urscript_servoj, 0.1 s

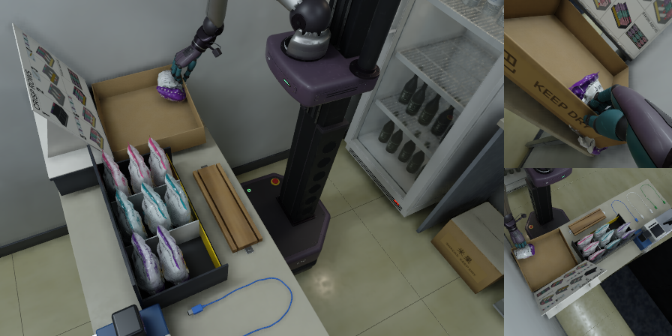R joints 67 67 1 103 -78 -33 11, 327 -350 922, 0 -6 -100, 100 3 0, 0, tips 16 58 121, 20 71 125, 4 70 125, -13 70 121, -27 73 109. Torso joints 919. Base. Camera 683 838 1896, -32 -55 -77, -90 42 8
servoj([1.1714, 1.1611, 0.0089, 1.7950, -1.3592, -0.5816, 0.1901])
rq_move(255)
set_thumb([0.016, 0.058, 0.121])
set_index([0.020, 0.071, 0.125])
set_middle([0.004, 0.070, 0.125])
set_ring([-0.013, 0.070, 0.121])
set_little([-0.027, 0.073, 0.109])
set_torso([0.919])
set_base([0.000, 0.000, 0.0000])

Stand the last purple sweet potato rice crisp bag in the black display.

servoj([1.1918, 1.1259, -0.0070, 1.8302, -1.3856, -0.5998, 0.1951])
set_thumb([0.019, 0.081, 0.106])
set_index([0.021, 0.055, 0.121])
set_middle([0.004, 0.062, 0.122])
set_ring([-0.013, 0.068, 0.120])
set_base([0.000, 0.000, 0.0005])
